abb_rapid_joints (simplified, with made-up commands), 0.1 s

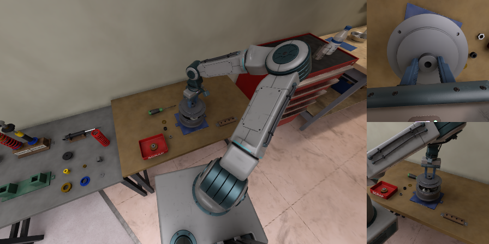R joints 52 54 66 111 -59 58 11, 530 -38 171, 0 1 -100, -53 85 1, 35. Torso joints 597. Base. Head -12 55. Camera -7 135 797, 55 -12 -82, -22 -98 0
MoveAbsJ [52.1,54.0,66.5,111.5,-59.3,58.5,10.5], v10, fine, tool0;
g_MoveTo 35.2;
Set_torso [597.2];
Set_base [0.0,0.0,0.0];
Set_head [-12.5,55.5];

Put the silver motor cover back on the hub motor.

MoveAbsJ [51.3,53.9,64.7,111.7,-59.6,56.9,14.7], v80, fine, tool0;
g_MoveTo 0.0;
Set_head [-12.4,55.5];
